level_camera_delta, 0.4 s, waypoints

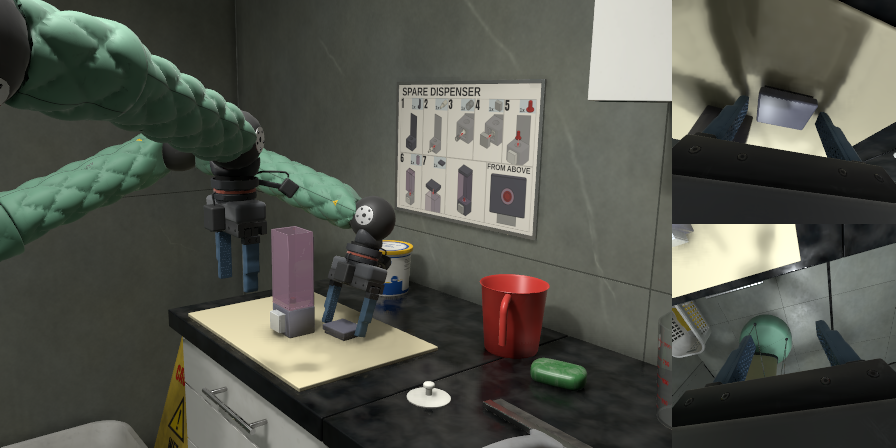R -150 276 974, 0 100 0, 56 0 -83, 78. L 16 436 1208, -26 94 -22, 64 0 -77, 86. Base. Camera 465, 0 20 98, 100 0 0

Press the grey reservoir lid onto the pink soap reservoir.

R500500500 L500500500500500500469 B500500500
